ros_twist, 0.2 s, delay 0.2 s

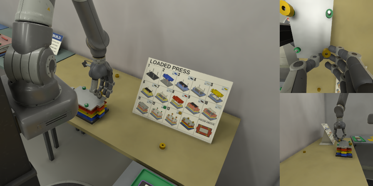R 398 119 115, 1 -5 -100, 97 24 0, 14, tips 0 -20 175, 30 15 178, 0 17 178, -30 6 177. Base. Camera -145 -646 794, 60 55 -58, 71 -70 7

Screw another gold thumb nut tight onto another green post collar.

twist: {linear: {x: -0.003, y: 0.002, z: 0.001}, angular: {x: 0.00, y: 0.00, z: -0.11}}
gripper: {position: 0.000}
thumb: {thumb_x: 0.000, thumb_y: 0.000, thumb_z: 0.000}
index: {index_x: 0.000, index_y: -0.007, index_z: -0.006}
middle: {middle_x: 0.000, middle_y: -0.009, middle_z: -0.003}
ring: {ring_x: 0.000, ring_y: 0.000, ring_z: 0.000}
cmd_vel: {linear: {x: 0.000, y: 0.000}, angular: {z: 0.00}}
